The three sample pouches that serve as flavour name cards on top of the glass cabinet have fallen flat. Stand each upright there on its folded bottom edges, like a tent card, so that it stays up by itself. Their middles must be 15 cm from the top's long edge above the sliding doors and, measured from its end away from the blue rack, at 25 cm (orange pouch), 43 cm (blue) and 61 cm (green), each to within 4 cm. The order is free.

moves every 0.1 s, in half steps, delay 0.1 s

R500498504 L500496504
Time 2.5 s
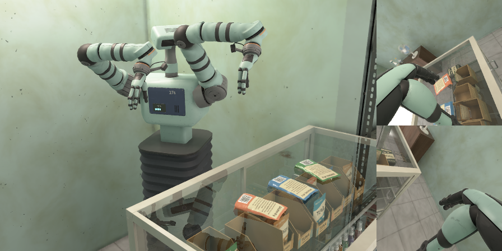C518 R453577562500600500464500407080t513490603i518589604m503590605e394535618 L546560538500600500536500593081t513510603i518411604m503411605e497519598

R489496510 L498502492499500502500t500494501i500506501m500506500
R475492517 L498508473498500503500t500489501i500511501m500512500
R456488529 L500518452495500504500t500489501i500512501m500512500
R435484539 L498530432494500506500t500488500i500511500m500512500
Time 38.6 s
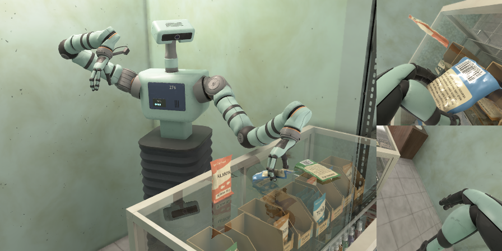C518 R414561585500600500464500407080t513490603i518589604m503590605e363529653 L568622497506599487576503565057t512497604i517429605m504427605e557615572

R498464503e500464500 Le497478512
R499466502e501466498 Le498480511
R499470502e501470498 Le497482508
R499476502e500478500 Le498486506
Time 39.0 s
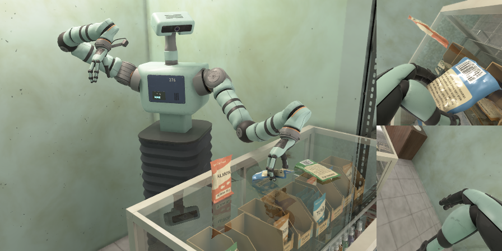C518 R414553585500600500464500407080t513490603i518589604m503590605e363521653 L568623497506599487576503565057t512497604i517429605m504427605e557611574

R498482503e500486500 L498494503
Re500494500
hold
hold
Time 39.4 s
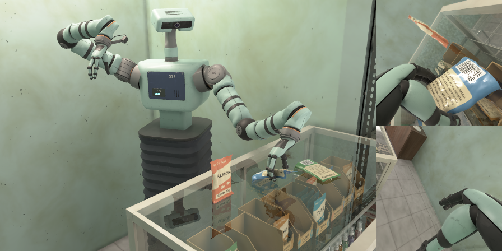C518 R414552585500600500464500407080t513490603i518589604m503590605e363519653 L568623497507599487576503565057t512497604i517429605m504427605e557610575

R500496504
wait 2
L494488510493500493500
L490482515485500486500
L486482517482500484500
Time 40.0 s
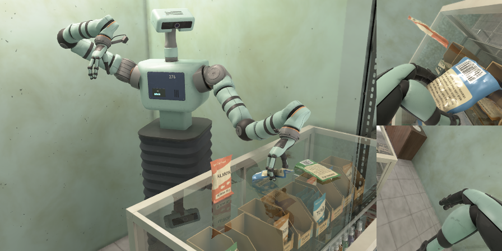C518 R414552585500600501464500407080t513490603i518589604m503590605e363519653 L567622498510598484576503565057t512497604i517429605m504427605e556613577

L486482517480500483500
L485478519479502482500
L483476523475502479500
L480478523474500478500
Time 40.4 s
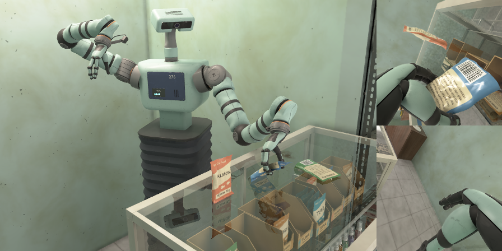C518 R414551585500600500464500407080t513490603i518589604m503590605e363519653 L565618501524592468577502564057t512497604i517429605m504427605e554621583

L480478523475500477500
L479480525475502477500e483534534
L479482525474502478500e482534536
L479482525474502478500e487532539
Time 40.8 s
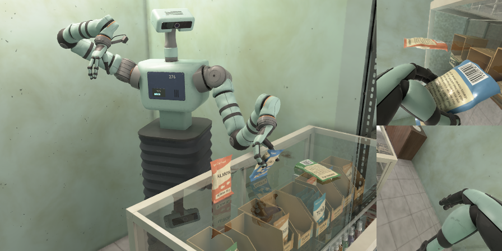C518 R414551585500600500464500407080t513490603i518589604m503590605e363519653 L561613505539578450578502563057t512497604i517429605m504427605e550628591

L479484525474502478500
L479488525474500478500
L482490524475500477500i500501500
L483494523475502477500
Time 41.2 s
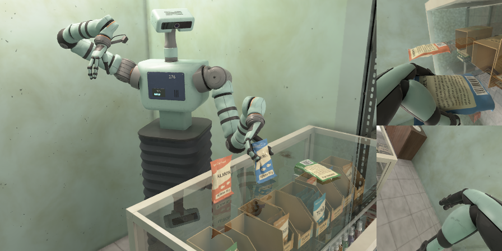C518 R414551585500600500464500407080t513490603i518589604m503590605e363519653 L557610509550559436578501563056t512497604i517429605m504427605e549635602

L482498521474502478500
L485500519476500482500
L490502515483500486500
L495508508491500492500
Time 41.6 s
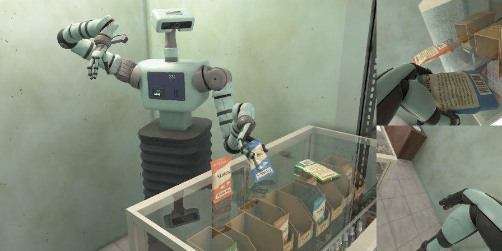C518 R414551586500600500464500407080t513490603i518589604m503590605e363519653 L554610513557538427578500562056t512496604i517429605m504427605e548640613

L498512503
L500510500i500501500
L502508501
hold
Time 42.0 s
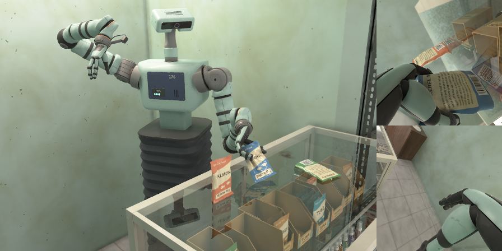C518 R413552585500600500464500407080t513490603i518589604m503590605e363520653 L553612514558534426578500562055t512496604i517429605m504427605e548640615

hold
hold
hold
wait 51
L505492496508500505500e494494480
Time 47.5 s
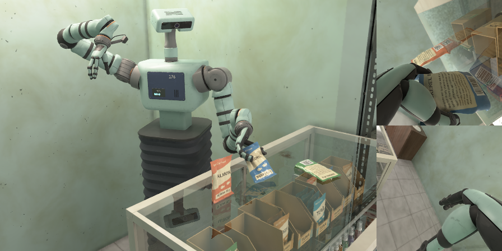C518 R413551585500600500464500407080t513490603i518589604m503590605e363520653 L553613514558535426578500562055t512496604i517429605m504427605e548640615

L508488488517500511500
L510486485520500513500
L511488483524498515500
L511488483524498515500
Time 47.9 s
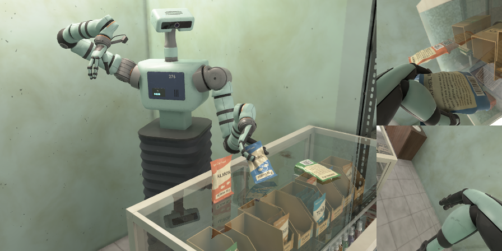C518 R414552585500600500464500407080t513490603i518589604m503590605e363519653 L555611510554551433578498562055t512496604i517429605m504427605e547636604

L511488486524500515500
L511490486524500515500
L511492483524498515500
L511492483523498512500
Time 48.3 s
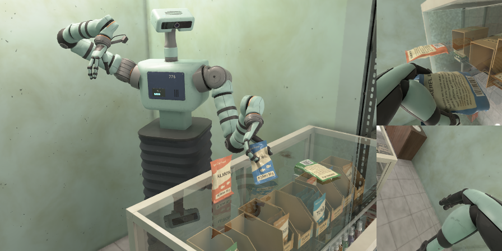C518 R414551585500600500464500407080t513490603i518589604m503590605e363519653 L557611507548568444578496562055t512496604i517430605m504427605e548630593

L512492484523498512500e493466451
L511494483524498515500
L511496483524500515500
L511496483522500514500
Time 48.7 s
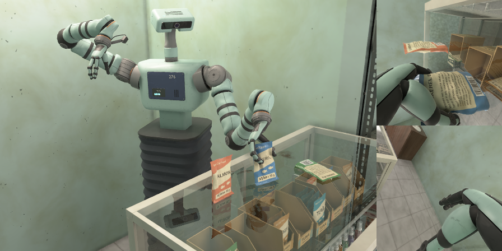C518 R414551585500600500464500407080t513490603i518589604m503590605e363519653 L560611503540582459579493561055t512496604i517430605m504427605e547622582

L512498484522498514500
L511500486520498513500
L508498488517498511500
L503496495510500506500
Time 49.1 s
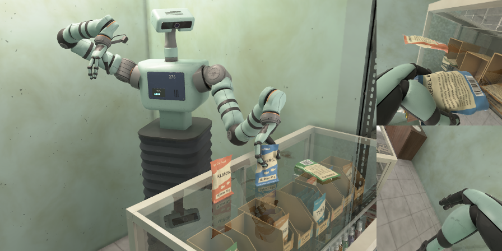C518 R414551585500600500464500407080t513490603i518589604m503590605e363519653 L562611499532591473579491561055t512496604i517430605m504427605e548614575

hold
hold
hold
hold
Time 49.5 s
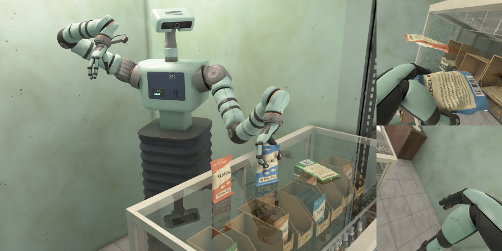C518 R414551585500600500464500407080t513490603i518589604m503590605e363519653 L562611499531591474579491561055t512496604i517430605m504427605e549613575

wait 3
L499492502
L498488503
L497488508500496500500
L496490514500492500500i500501500
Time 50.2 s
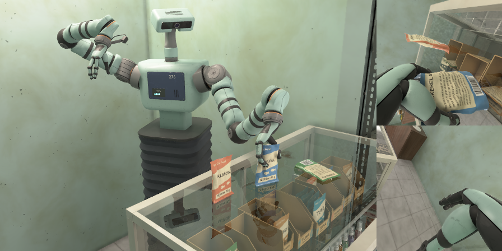C518 R414551585500600500464500407080t513490603i518589604m503590605e363519653 L562610499531591474579491561055t512496604i517430605m504427605e548613574

L492494521500490500500
L488496526500488500500
L486494529500486500500
L485496531500484500500
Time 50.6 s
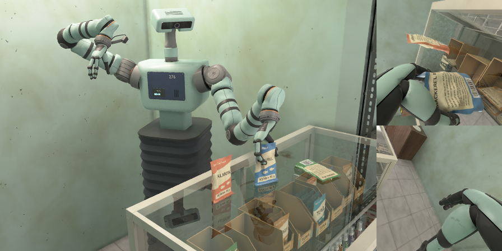C518 R414551585500600500464500407080t513490603i518589604m503590605e363519653 L560610504533591477572491569055t512496604i517430605m504427605e546616577

L488496530500484500500
L490496527500486500500
L492498521500488500500
L492502516502492501500
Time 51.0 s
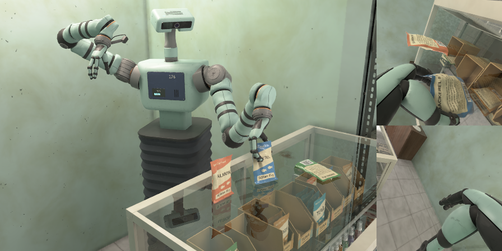C518 R414551585500600500464500407080t513490603i518589604m503590605e363519653 L558610509536591480565491575054t512495604i517430605m504427605e542620579

L496504510
L500506504t501502500i500494500m500497500
L501504503
hold
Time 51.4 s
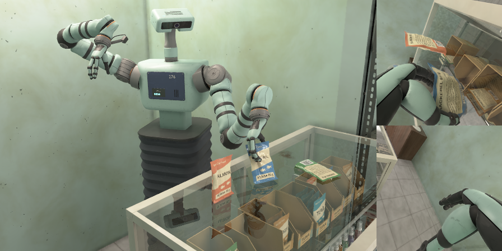C518 R414551585500600500464500407080t513490603i518589604m503590605e363519653 L557611511536592482563491577057t513496604i517427605m504426605e542621580

Lt500501500
Lt500501500
hold
hold
hold
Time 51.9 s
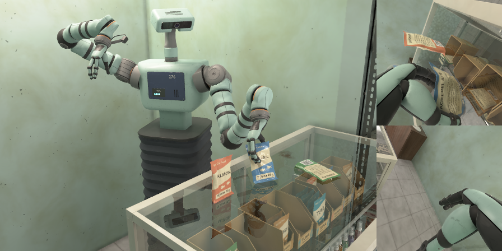C518 R414551585500600500464500407080t513490603i518589604m503590605e363519653 L557611511536592482563491577061t513498604i517424605m504424605e542621580

hold
hold
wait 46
L501496498500490504500
L500494496499478509500e487496494
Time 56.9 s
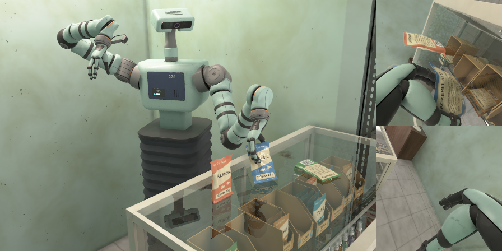C518 R414551585500600500464500407080t513490603i518589604m503590605e363519653 L557611510535592483561492579061t513498604i517424605m504424605e542621580

L500492493498472511500
L501492491500470512500
L503492492500470512500
L503490492499470513500
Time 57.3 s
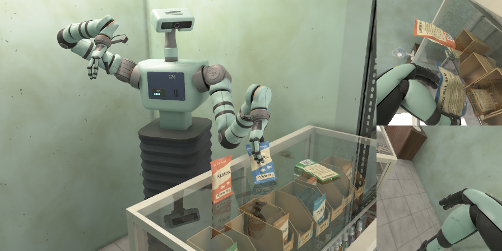C518 R414551585500600500464500407080t513490603i518589604m503590605e363519653 L557610508529595490542497590061t513498604i517424605m504424605e539620578

L503492492499470513500
L503492492499468513500
L503492492500468512500
L501492491499470513500
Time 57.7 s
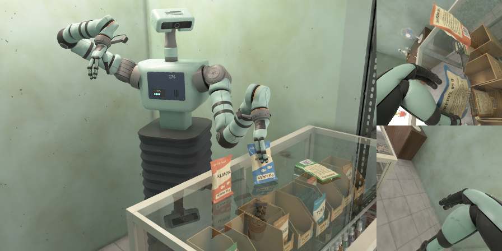C518 R414551585500600500464500407080t513490603i518589604m503590605e363519653 L558610506521598495519500598061t513498604i517424605m504424605e537618577

L501490491499470513500
L503490492499468513500
L504492493500468512500
L503492492500470512500
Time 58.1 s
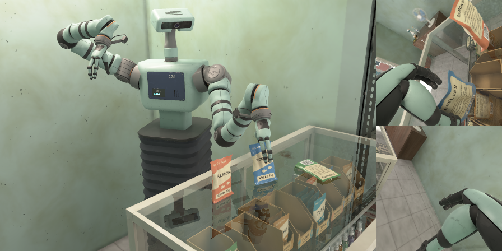C518 R414551585500600500464500407080t513490603i518589604m503590605e363519653 L558608504512599499495502600061t513498604i517424605m504424605e534616575

L502492494499470513500
L502492494499470513500
L502492494500474512500
L502494497499480509500
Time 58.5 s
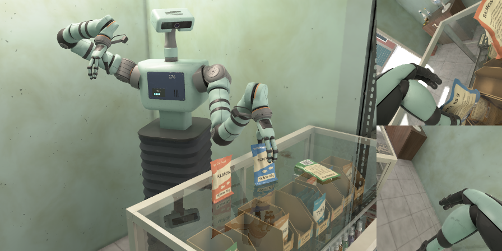C518 R414551585500600500464500407080t513490603i518589604m503590605e363519653 L558607501502600500473500596061t513498604i517424605m504424605e531613572

L500496500500488504500
L501496503
L501496503
hold
hold
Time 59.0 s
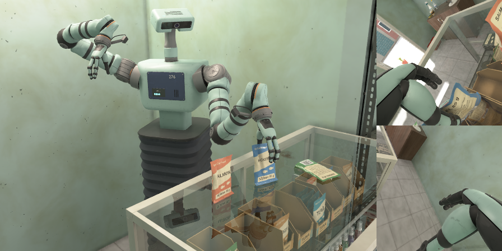C518 R414551585500600500464500407080t513490603i518589604m503590605e363519653 L558607501500600500468500595061t513498604i517424605m504424605e531612572

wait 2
L501496503498492499500t500496500i500503500m500503500
L502496501498486499500t500495500m500501500
L499496502500490500500t500497500m500502500
L499496502t500494500i500505500m500505500
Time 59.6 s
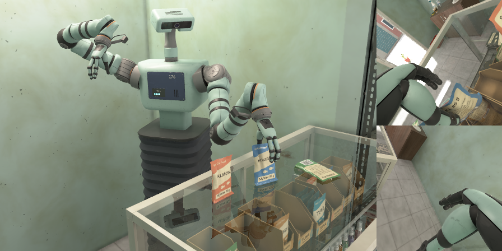C518 R414551585500600500464500407080t513490603i518589604m503590605e363519653 L559607501500600500463500593056t513494604i517427605m504426605e530613572

Li500505500
Lt500495500i500505500m500505500
Lt500495500i500505500m500505500
Li500505500m500505500
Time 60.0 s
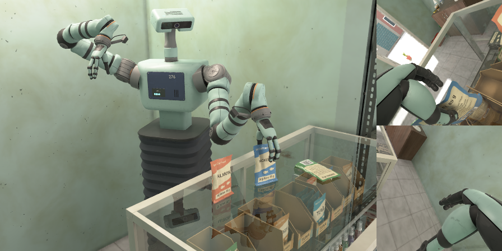C518 R414551585500600500464500407080t513490603i518589604m503590605e363519653 L558607501500600500462500592045t513489604i517432605m504431605e530612572

Lt499496500i500505500m500505500
Lt499496500i500505500m500505500
Lt500496500i500505500m500505500
Lt500496500i500505500m499505500
